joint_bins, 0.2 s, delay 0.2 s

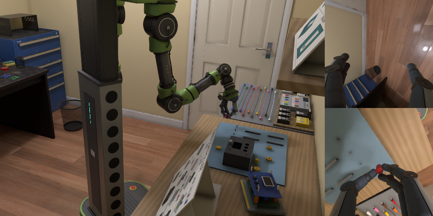R joints 8 4 111 -41 -104 -112, 469 -344 932, 0 -1 -100, 0 100 -1, 4, tips 0 -12 145, 12 14 147, -12 5 145. L joints 81 -1 88 0 -83 -46, 217 648 766, 54 41 -74, -62 -40 -67, 126, tips 0 75 145, 12 -74 147, -12 -74 147. Torso joints 672. Base. Camera -723 -1295 1620, 56 72 -41, 80 -60 3

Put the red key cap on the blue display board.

151 123 137 133 134 112 0 128 128 128 128 128 128 128 128 128 128 128 128 128 128 128 255 128 128 128 128 128 128 128 128 128 128 128 128 128
